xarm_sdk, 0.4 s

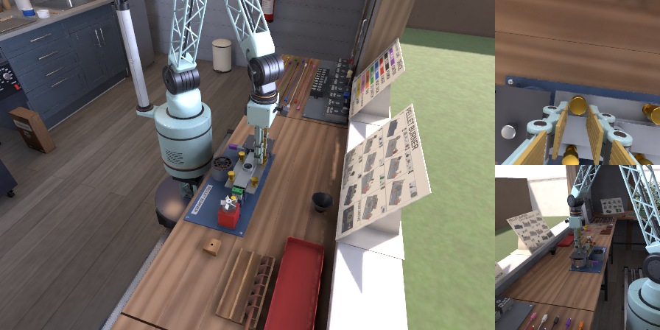R -310 -498 112, -1 -1 -100, -100 1 1, 30. Base. Camera -1151 -692 823, 72 21 -66, 30 -95 3
arm.set_servo_cartesian([-309.9, -498.2, 112.2, 179.7, -0.7, -90.4])
arm.set_gripper_position(143)
base.move(0.0, 0.0, 0.0)

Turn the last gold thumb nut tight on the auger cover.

arm.set_servo_cartesian([-305.9, -529.2, 111.6, 179.9, -0.2, -90.4])
base.move(0.1, 0.1, 0.0)
